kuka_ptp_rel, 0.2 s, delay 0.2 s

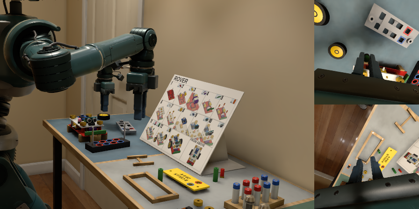R joints 107 101 -93 127 -85 102 72, 281 -424 216, 0 -1 -100, 71 71 0, 21. L joints 71 49 -80 110 -103 90 -119, 426 200 91, 0 0 -100, 1 -100 0, 14. Torso joints 397. Base. Camera -215 -1394 471, 48 85 -20, 87 -48 5

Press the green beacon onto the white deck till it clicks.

R: PTP_REL {A1 0.04, A2 -0.01, A3 0.06, A4 0.04, A5 0.05, A6 0.08, A7 0.06}
L: PTP_REL {A1 -0.44, A2 -4.20, A3 -0.69, A4 3.38, A5 -1.00, A6 1.52, A7 7.37}
L: GRIP(0.3)
